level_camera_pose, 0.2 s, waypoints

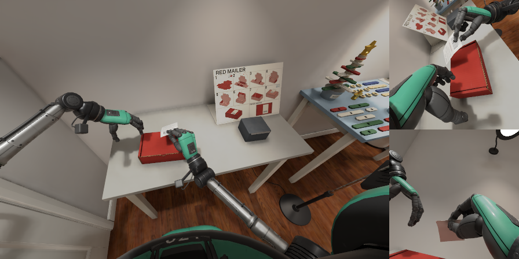R -99 445 370, -70 20 68, 7 -93 35, 0, tips 16 43 123, 20 53 125, 7 45 63, -10 43 56, -22 42 51. L -269 455 368, 0 100 0, -89 0 -46, 80, tips 15 1 124, 21 -94 126, 4 -94 125, -13 -95 122, -28 -94 107. Base. Head -8 46. Camera 606, 0 75 66, 100 -1 0
R475611343430520568507407535000t500500500i500500500m500500500r500500500l500500500 L433614342500600500411500454080t500500500i500500500m500500500r500500500l500500500 B500500500 E500500

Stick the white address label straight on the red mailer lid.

R471613342430521568507407536001t501505499i498493497m500500501r500501499l501499500 L433614342500600500412500453079m500501500l500498500 B499500500
